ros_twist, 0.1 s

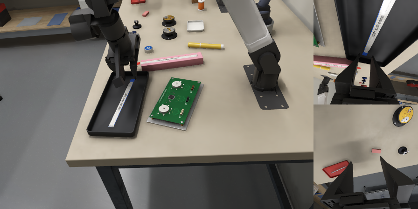R 399 -296 127, -5 3 -100, 5 100 3, 75. L 441 258 26, -9 -37 -93, 99 -10 -6, 32. Camera 300 845 447, 9 -73 -67, -99 -3 -10

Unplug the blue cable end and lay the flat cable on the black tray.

right_twist: {linear: {x: 0.000, y: 0.000, z: 0.000}, angular: {x: 0.00, y: 0.00, z: 0.00}}
right_gripper: {position: 0.075}
left_twist: {linear: {x: 0.033, y: -0.015, z: 0.113}, angular: {x: 0.19, y: -0.18, z: -0.10}}
left_gripper: {position: 0.032}
